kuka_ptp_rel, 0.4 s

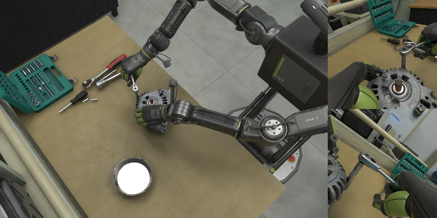R joints 18 92 -33 107 35 -27 64, 506 -483 848, 39 -3 -92, 91 -16 39, 0, tips 29 51 118, 20 40 63, 6 40 64, -10 39 61, -20 31 53. L joints 84 -23 -84 36 87 -47 33, 518 -307 859, -28 -38 -88, -84 55 3, 96, tips 17 13 122, 23 -107 124, 2 -101 125, -13 -102 121, -28 -104 102. Torso joints 299. Camera 855 181 1968, -30 -37 -88, -76 65 -1

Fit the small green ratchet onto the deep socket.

R: PTP_REL {A1 -0.34, A2 -1.97, A3 2.11, A4 -4.73, A5 17.30, A6 5.33, A7 -22.02}
R: SET_middle({middle_x -1.5, middle_y -0.2, middle_z 0.4})
R: SET_ring({ring_x 1.5, ring_y -3.9, ring_z -1.8})
L: PTP_REL {A1 0.02, A2 0.54, A3 -0.13, A4 0.90, A5 -0.22, A6 -0.01, A7 0.53}
L: GRIP(86.5)
